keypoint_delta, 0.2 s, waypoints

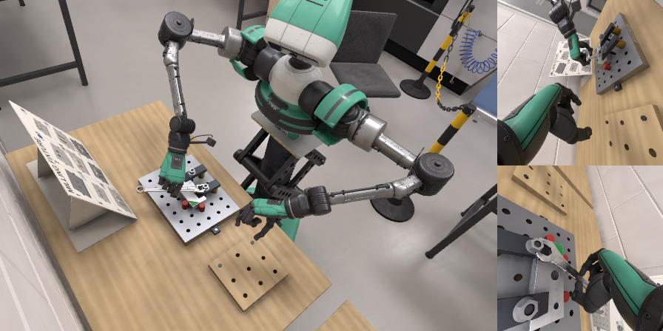R -126 893 640, -27 96 -9, 14 -5 -99, 4, tips 18 33 106, 18 59 108, 6 45 62, -10 43 56, -22 42 51. L 117 819 476, -42 82 -39, 86 22 -46, 32, tips 15 -14 124, 15 -79 125, 6 -44 74, -10 -40 66, -21 -39 60. Base. Camera 970, 11 75 65, 99 -14 0

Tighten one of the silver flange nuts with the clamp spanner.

R491488497501500495500500504t500504498i501493497m500499501r500500500l501499501 L499500500497500502505502498t500499500i500500500m500500500r500500500l500500500 B500500500
